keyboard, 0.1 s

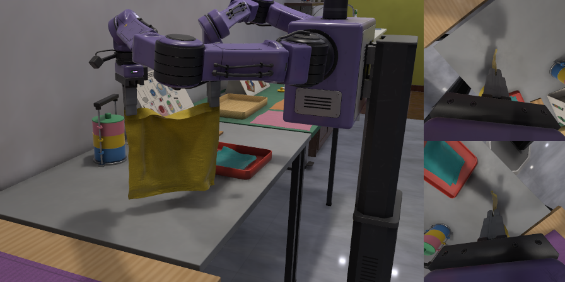R 7 293 1295, 1 100 0, 44 0 -90, 2. L -210 293 1189, 0 100 -1, -44 0 90, 2. Base. Camera 577, 0 30 95, 100 -1 0

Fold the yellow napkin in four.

R> d4 r2 s10 e4 x2 L> a1 r2 w5 e4 x1
